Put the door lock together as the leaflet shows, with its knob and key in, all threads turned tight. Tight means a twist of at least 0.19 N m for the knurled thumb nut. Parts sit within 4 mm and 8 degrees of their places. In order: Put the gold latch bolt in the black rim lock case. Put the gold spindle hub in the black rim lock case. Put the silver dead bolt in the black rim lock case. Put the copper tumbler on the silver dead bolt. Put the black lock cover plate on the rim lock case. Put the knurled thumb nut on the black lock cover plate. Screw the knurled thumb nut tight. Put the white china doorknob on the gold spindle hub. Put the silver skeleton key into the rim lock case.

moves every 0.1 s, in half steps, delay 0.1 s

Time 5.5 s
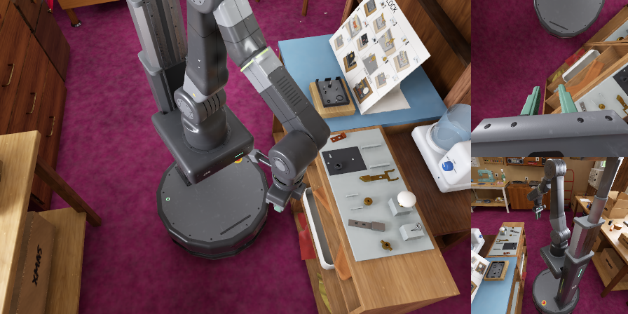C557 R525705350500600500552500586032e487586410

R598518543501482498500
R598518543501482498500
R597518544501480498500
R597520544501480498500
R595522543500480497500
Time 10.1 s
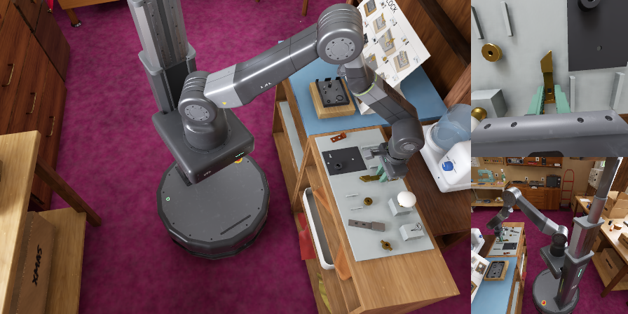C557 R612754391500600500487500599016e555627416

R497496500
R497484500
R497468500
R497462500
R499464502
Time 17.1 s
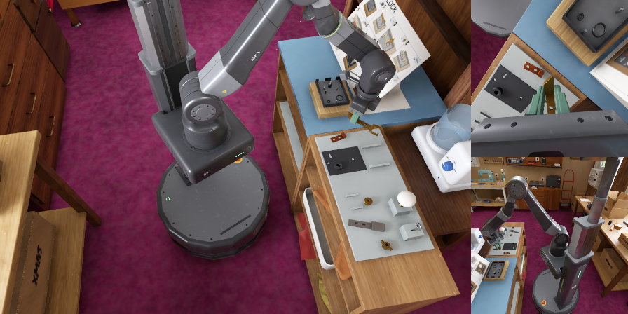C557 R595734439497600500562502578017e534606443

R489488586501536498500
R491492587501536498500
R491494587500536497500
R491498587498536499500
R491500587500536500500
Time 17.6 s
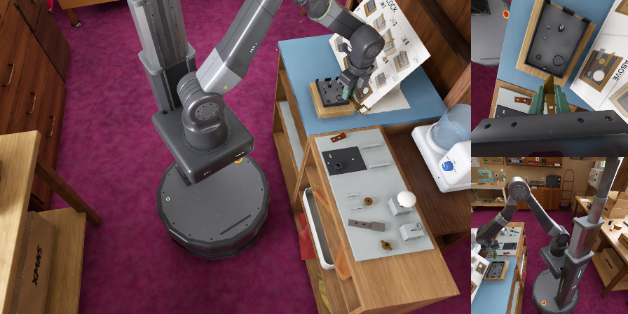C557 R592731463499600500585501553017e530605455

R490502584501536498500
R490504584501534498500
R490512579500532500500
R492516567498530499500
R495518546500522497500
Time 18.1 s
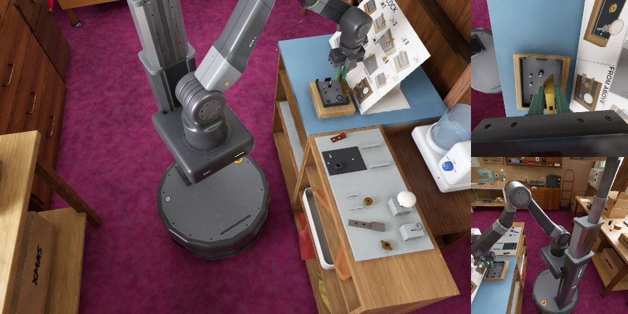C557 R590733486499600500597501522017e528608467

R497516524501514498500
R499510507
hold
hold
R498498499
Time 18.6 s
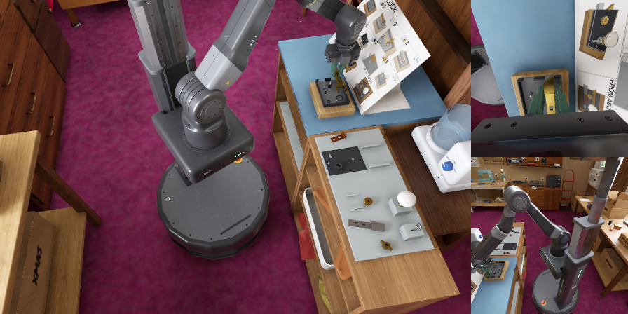C557 R589737493500600500599500511017e529611471

hold
hold
R500498497
hold
hold
R500498497
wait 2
R498510499
R500522500
R500528500500502500500
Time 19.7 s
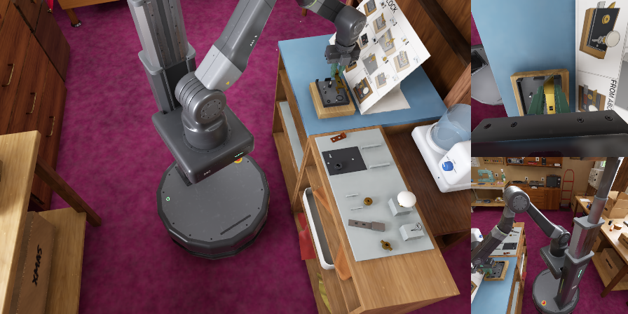C557 R589738493500600500599500511017e529611471

R500526497
R500520497
R498514499
R498512499
R498512499
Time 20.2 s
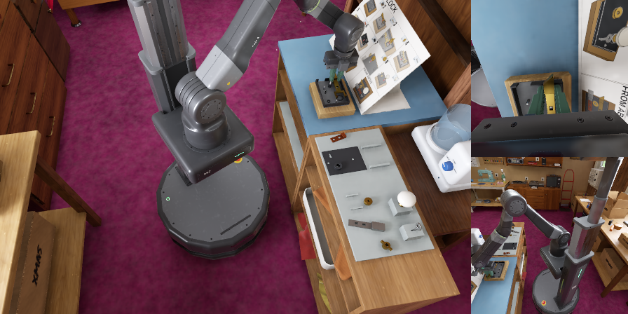C557 R590744493500600500599500510017e532615473

R498512499
R498512499
hold
hold
R500502497500500500510
R500502497500500500505
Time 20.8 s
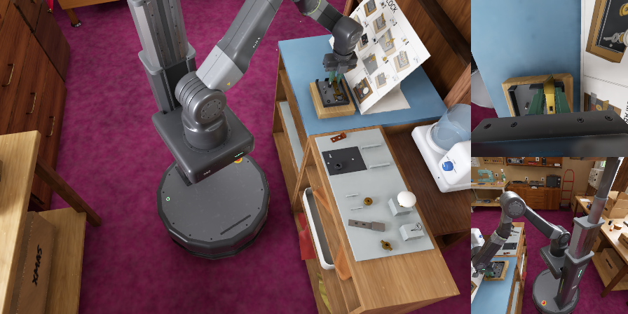C557 R590747493500600500599500510017e533617474

hold
hold
R500494500
R498474499
R498454493
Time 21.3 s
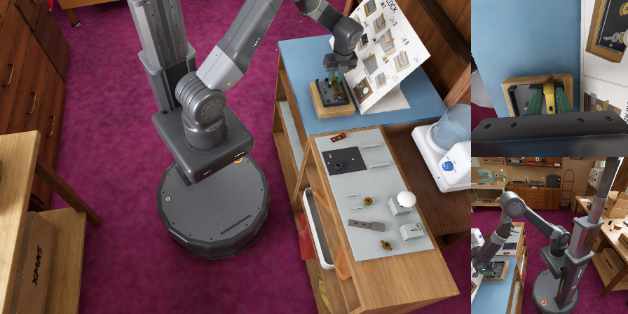C557 R590747493500600500599500510022e533617474

R502448464500496500500
R506454431500492500514
R506464405500490500500
R505472393500490500500
R505478390500488500500
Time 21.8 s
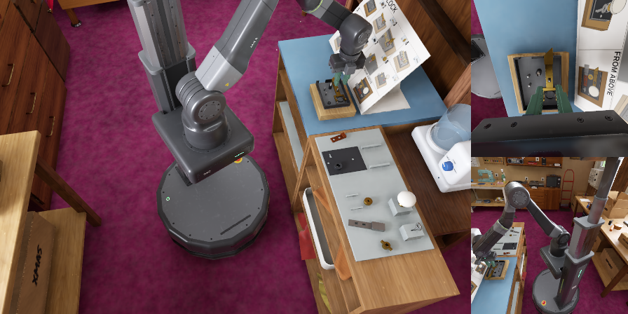C557 R591735477500600500599500516022e530609464

R508480390500488500500
R506484389499490502500
R506484389499490502500
R506486389498488499500
R506488389498488499500
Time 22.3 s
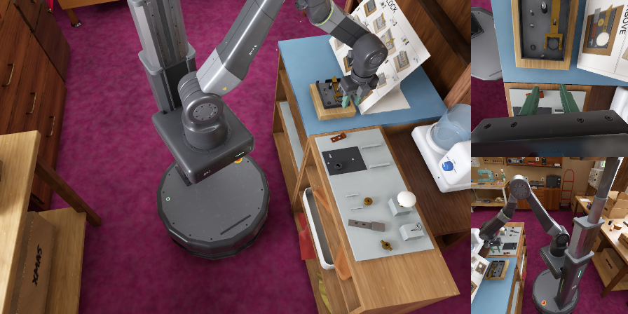C557 R593730447500600501597500526036e530604448

R506490389500490500500
R506490389500490500500
R506492389497488500500
R506492389497488500500
R506494389500490500500
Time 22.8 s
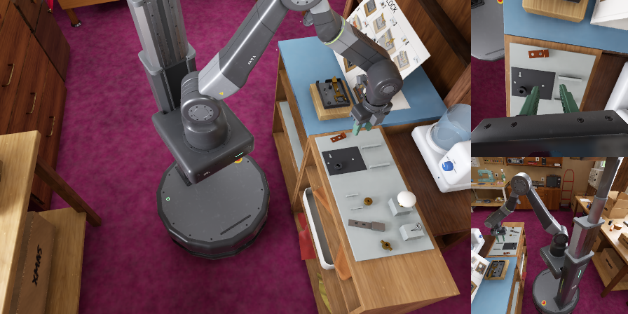C557 R596728417500600500593500537036e532603433

R506496389500490500500
R506498389498490499500
R505498390498488499500
R505500390498488499500
R506502389499490502500
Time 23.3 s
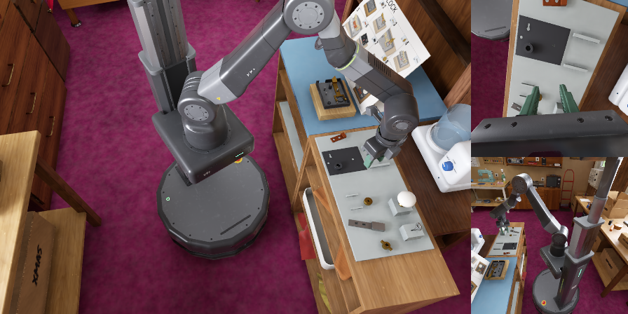C557 R598727387500600501589499546036e535606418

R506506389499490502500
R505510390498490499500
R504514392498490499500
R505516393500488500500
R505524393500488500500
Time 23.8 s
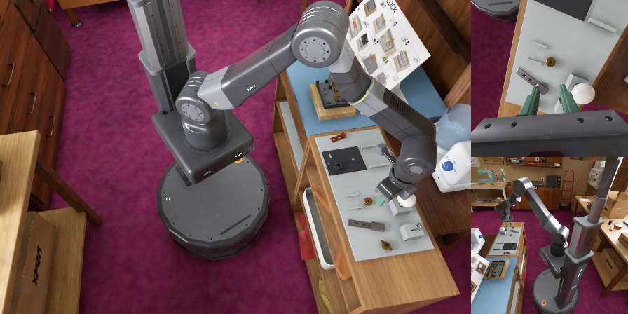C557 R600731357500600501584500555036e539615401

R505534396498490499500
R503546410498490499500
R502554430498490499500
R501548459
R500536482498496499500
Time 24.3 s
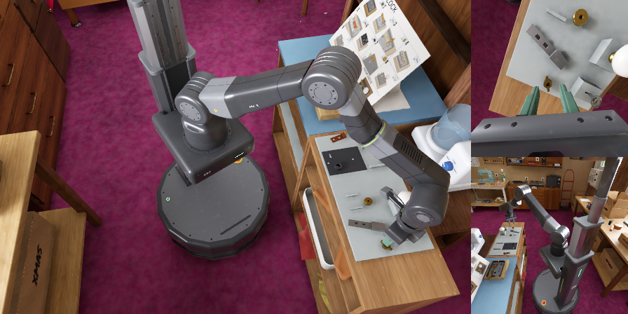C557 R602742333500600501578500562036e545629385

R498518496
hold
hold
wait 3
R497496503
hold
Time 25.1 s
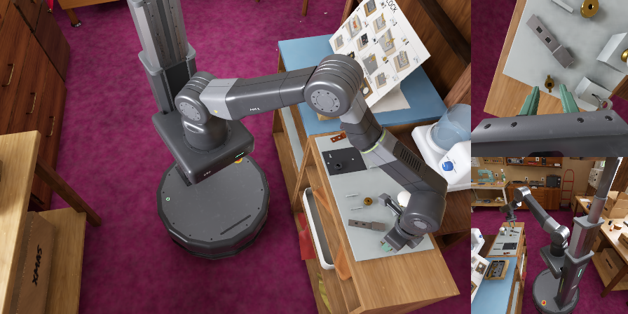C557 R602746332500600500577500563036e547633383

hold
hold
R496516502
R495530503
R496532502
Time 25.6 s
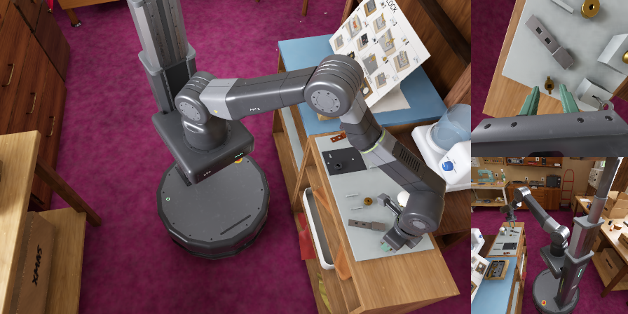C557 R602748333500600500577500563036e547633383

R497522500
R497512500
hold
hold
R499498502500500500464
hold
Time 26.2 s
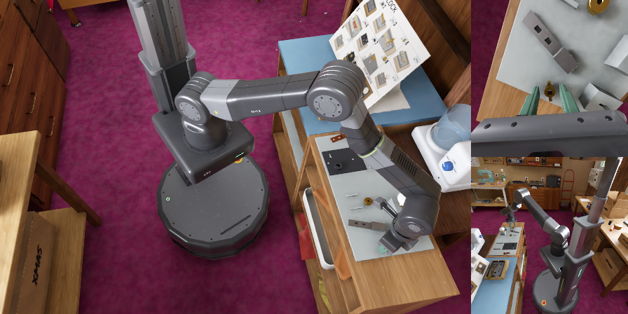C557 R602753333500600500577500563036e549636383

hold
hold
hold
hold
R497488500
R497474500
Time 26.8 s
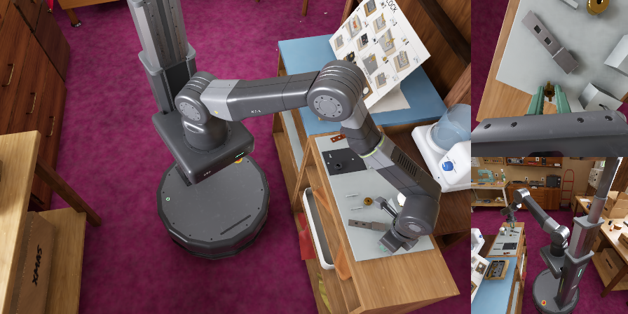C557 R602753333500600500577500563019e549636383

R498466499
R497464500
R497472500
R499484502
hold
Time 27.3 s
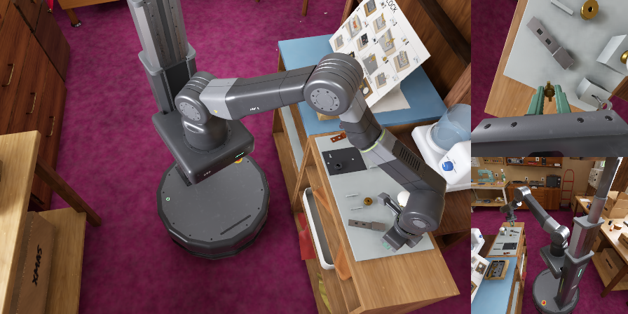C557 R602745333500600500577500563019e546632384

hold
hold
R496486510500496500500
R495472527500492500500
R493464557500488500500
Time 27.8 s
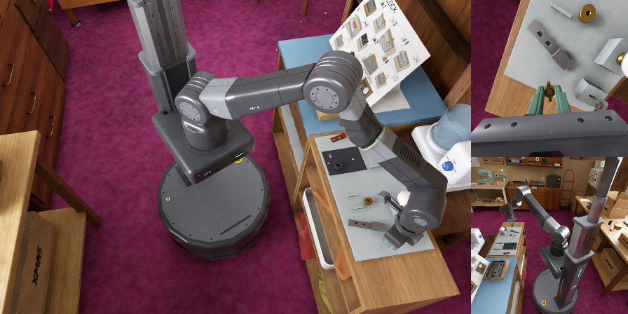C557 R602744334500600500576500565019e546631384

R493466584500482500500
R493472600500480500500
R492478604500480500500
R489482604500480500500
R491484606500478500500
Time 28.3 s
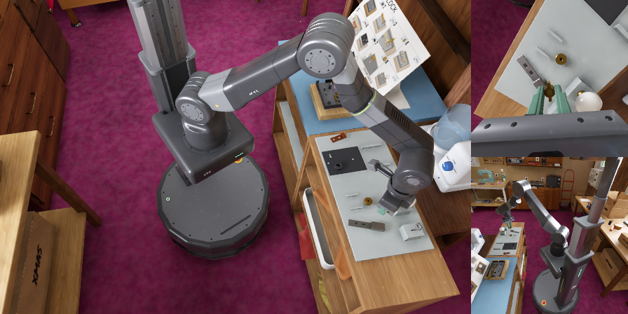C557 R600736358500600500564500577019e543619398

R491488606502478501500
R491490606502480501500
R491492606500480500500
R491492606501478498500
R491494606501478498500
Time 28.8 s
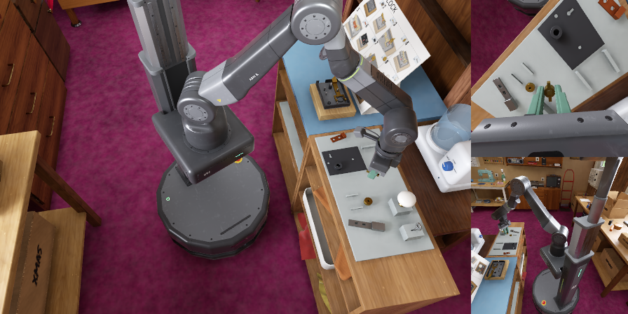C557 R598734387500600499548501588019e539610414

R491494606502480501500
R491496606502480501500
R491496606500480500500
R491498606501480498500
R491498606501478498500
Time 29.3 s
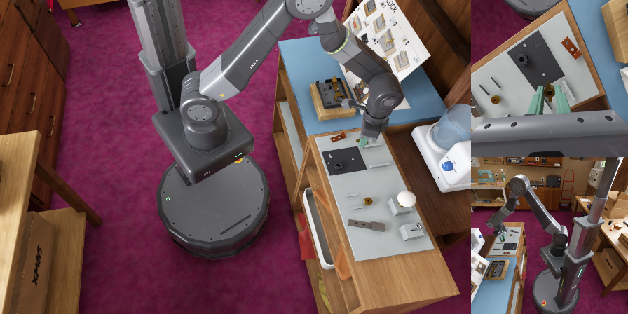C557 R595733416500600499530501596019e535606430

R492500604500478500500
R492502604502480501500
R492504604502480501500
R491504606501478498500
R491506606501478498500
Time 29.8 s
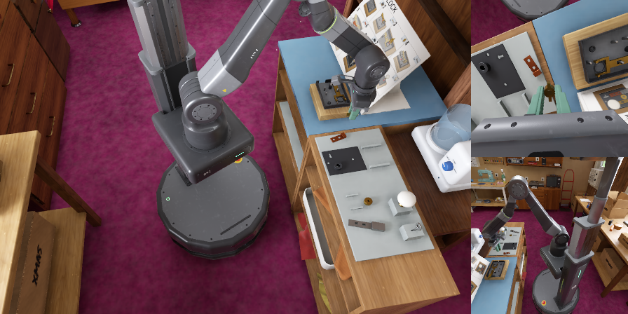C557 R593734444500600499510501599019e533605445

R492508604502480501500
R494512595502482501500
R493516584501482498500
R494518559501486498500
R497516534501492498500
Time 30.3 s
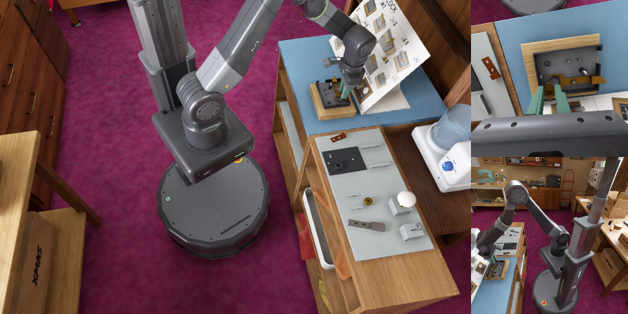C557 R591738470500600499492501600019e532608459

R498510511
hold
R498498499
hold
hold
R498500499
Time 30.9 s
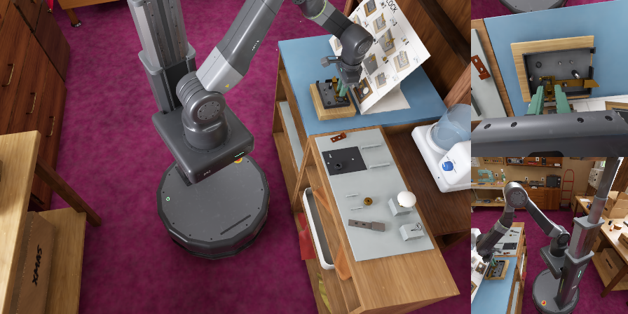C557 R591740473500600500490500599019e532610462

R500500497
R500502497
hold
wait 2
R498500493
R499504489
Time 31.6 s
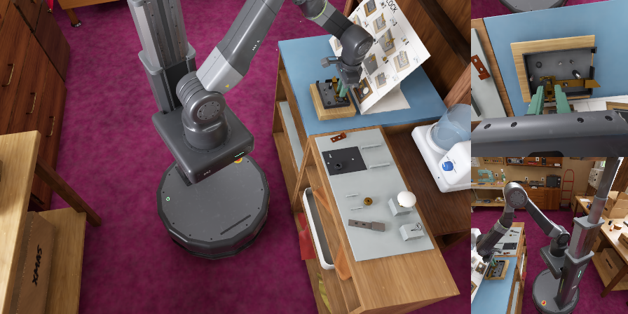C557 R591740473500600500490500599019e533610462

R501508490
R501512493500498500500
R500512494
R500512497
R498510499
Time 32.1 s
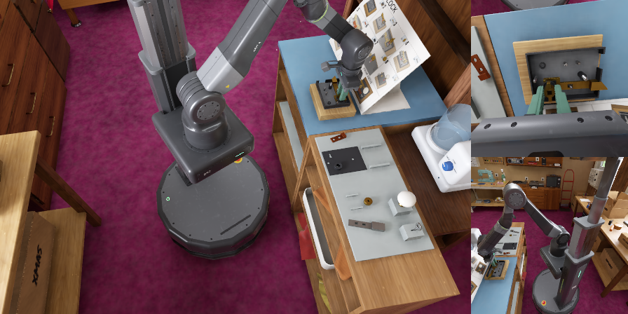C557 R591743471500600500489500599019e534611462

R498510499
R498508499
R498508499
hold
hold
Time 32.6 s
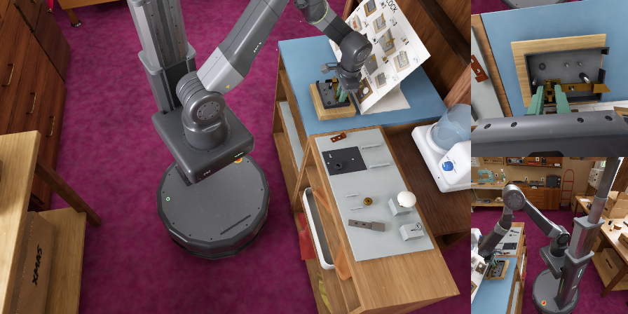C557 R591745471500600500489500599019e536613462

R498500499
R498496499
R499494502502500501500
R499496502502502501500
R500504500
R498508499
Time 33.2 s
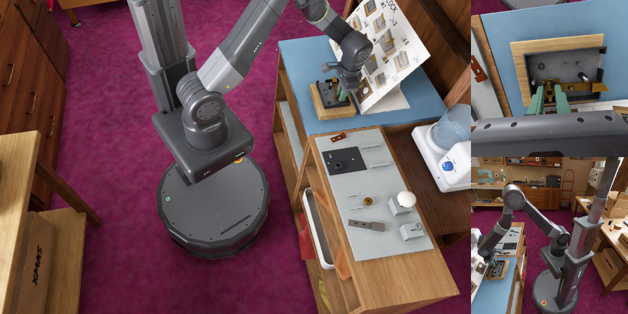C557 R591745471500600500490500599019e535612462

R498506499
hold
hold
R498492499
R498478499
R498470499
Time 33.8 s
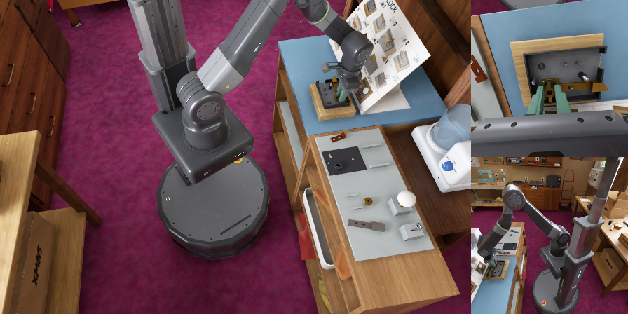C557 R592744471500600500490500599019e536612462

R497474497
R498484499
hold
hold
hold
R498510499
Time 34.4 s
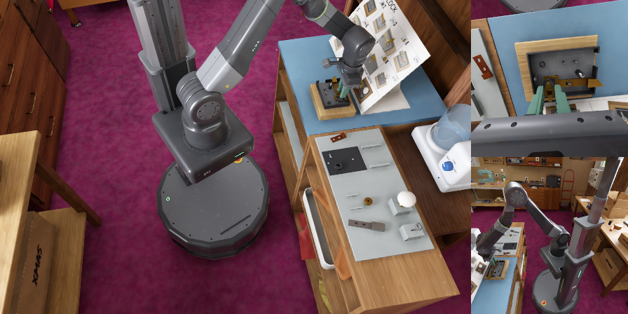C557 R591740471500600500490500599019e533610461

R498520499
R500520497498498499500
R500514497
R498510499
R498510499
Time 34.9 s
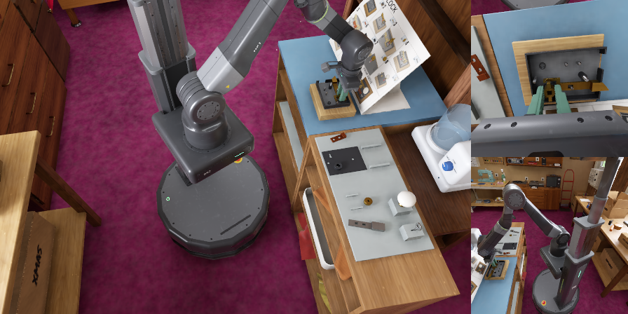C557 R591744471500600500489500599019e535612462

R500508500
R500508500
hold
hold
R498502499
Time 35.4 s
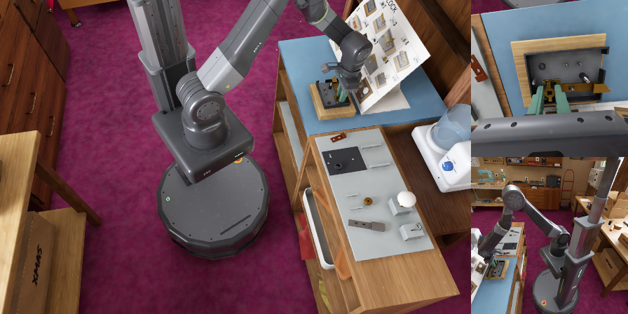C557 R591745471500600499489501599019e536613462

R498498499
R497496500503502500500
R497498500
R497502500
R498506499
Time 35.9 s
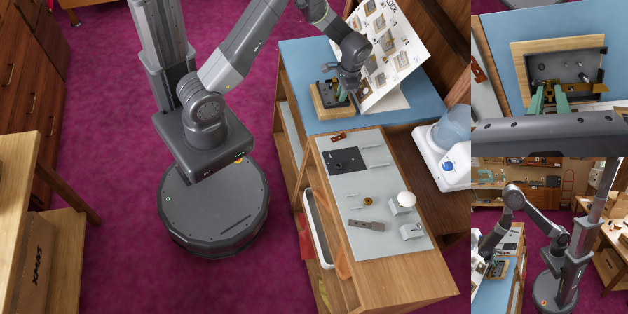C557 R591745471500600500490500599019e535612462

R498506499
hold
hold
R498502499
R498498499
hold
hold
R498502499
R500506500
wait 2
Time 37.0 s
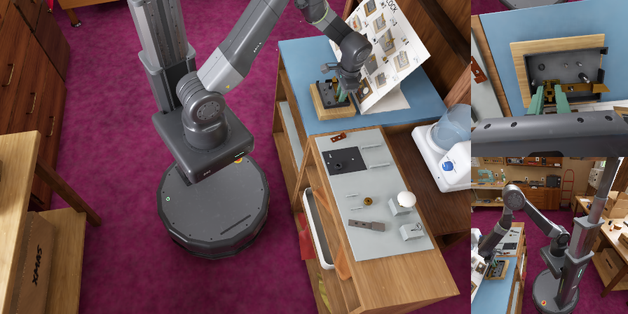C557 R591745471500600501490499599019e536613462

R498492499
R498480499
R498472499
R498474499
R500484497
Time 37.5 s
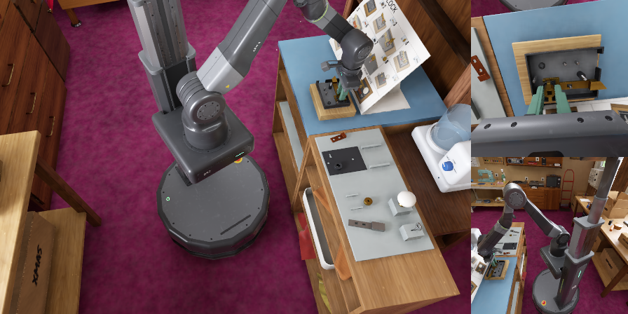C557 R591742471500600500490500599019e534611461

hold
R498498499
hold
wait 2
R500510500
R500518500
